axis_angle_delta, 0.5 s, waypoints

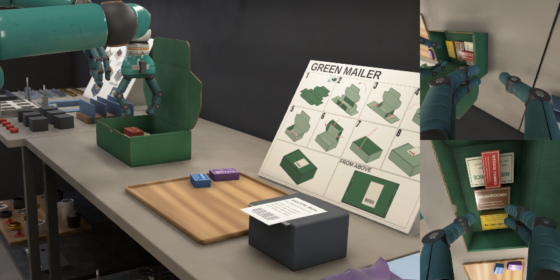R 530 13 117, 1 0 -100, 100 -8 1, 46, tips 0 -32 145, 12 31 147, -12 31 146. L 519 256 174, 5 -50 -86, 6 86 -50, 30, tips 0 24 146, 12 -23 147, -12 -23 147. Base. Camera -77 -1351 385, 50 83 -23, 86 -52 1

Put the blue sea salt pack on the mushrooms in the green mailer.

right position: -2.0 -18.6 0.4; rotation: -0.01 0.10 -0.99 7.4; gripper: 5.1; thumb: 0.0 -0.3 0.0; index: 0.0 0.2 0.0; middle: 0.0 0.2 0.0
left position: 0.0 0.0 0.0; rotation: 0.91 0.41 -0.05 0.1; gripper: 3.0; thumb: 0.0 0.0 0.0; index: 0.0 0.0 0.0; middle: 0.0 0.0 0.0
base: 0.0 0.0 0.0
